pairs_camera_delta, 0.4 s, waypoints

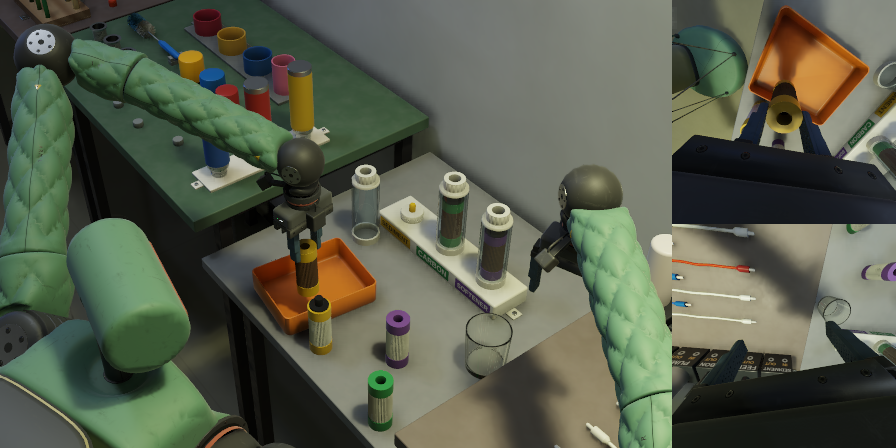R 368 117 1484, 2 76 65, -81 -37 45, 110. L -59 48 1819, 2 76 65, 71 -47 52, 44. Camera 1292, -2 -76 -65

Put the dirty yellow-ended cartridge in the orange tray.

R: position x=+1 y=+0 z=+0 | L: position x=-23 y=+15 z=-9 rotation rx=-0.2 ry=-0.2 rz=+0.2 grip=-12
